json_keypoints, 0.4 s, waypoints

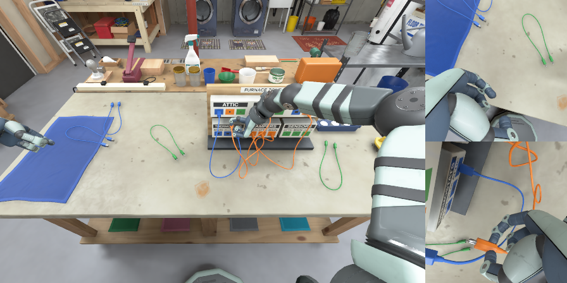R 604 -147 202, 49 81 -34, -36 -17 -92, 2, tips 14 28 91, 19 47 92, 5 38 53, -9 37 47. L 461 330 351, -20 -80 -57, -58 -38 72, 19, tips 14 -17 90, 14 -62 91, 5 -36 63, -8 -34 56. Base. Head -8 49. Camera 133 -11 676, 65 -10 -75, -15 -99 0
{"right": {"points": [545.7, -243.4, 242.3, 607.9, -144.7, 211.8, 600.1, -148.4, 191.8], "thumb": [13.6, 27.8, 91.0], "index": [19.5, 46.7, 91.9], "middle": [5.2, 37.8, 53.0], "ring": [-8.6, 36.6, 47.1]}, "left": {"points": [484.3, 425.2, 419.8, 449.6, 322.3, 365.3, 472.2, 336.9, 337.1], "thumb": [13.6, -17.5, 90.5], "index": [13.7, -61.7, 91.4], "middle": [5.1, -36.4, 62.5], "ring": [-8.1, -34.0, 55.6]}, "base": [0.0, 0.0, 0.000], "head": [-0.147, 0.849]}

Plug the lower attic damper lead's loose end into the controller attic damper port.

{"right": {"points": [556.6, -244.7, 241.2, 615.3, -144.3, 210.0, 608.3, -147.9, 191.7], "thumb": [16.8, 38.8, 85.8], "index": [17.5, 37.4, 86.6], "middle": [5.2, 37.8, 52.9], "ring": [-8.6, 36.7, 47.1]}, "left": {"points": [484.5, 425.3, 419.6, 449.7, 322.3, 365.3, 472.4, 337.0, 337.0], "thumb": [13.6, -17.2, 90.5], "index": [13.5, -61.8, 91.3], "middle": [5.1, -36.4, 62.6], "ring": [-8.1, -33.9, 55.6]}, "base": [0.1, -0.2, 0.000]}
